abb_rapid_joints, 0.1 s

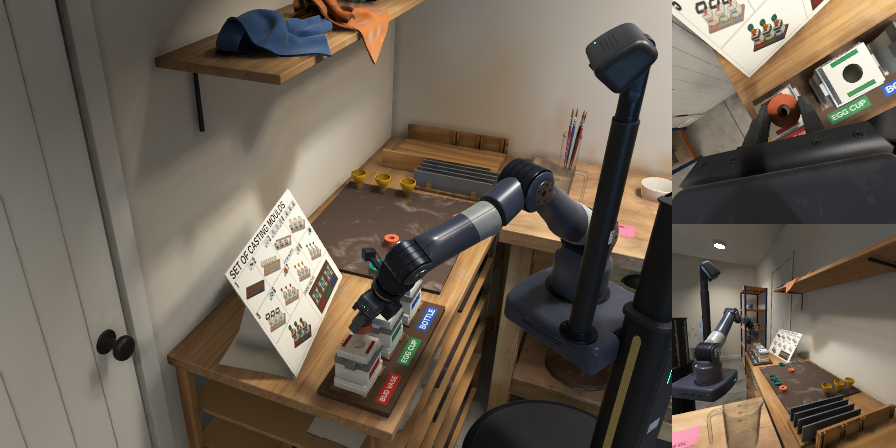R joints -92 57 38 -28 78 81, 144 653 166, 46 13 -88, 26 -96 -1, 41. Torso joints 511. Base. Camera -743 1324 1050, 72 -49 -50, -57 -82 -1
MoveAbsJ [-91.6,57.4,38.5,-28.0,78.0,80.9], vmax, fine, tool0;
g_MoveTo 41.2;
Set_torso [511.0];
Set_base [0.0,0.0,0.0];

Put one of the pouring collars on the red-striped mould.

MoveAbsJ [-92.7,59.9,34.6,-27.5,79.3,81.0], vmax, fine, tool0;
g_MoveTo 31.5;
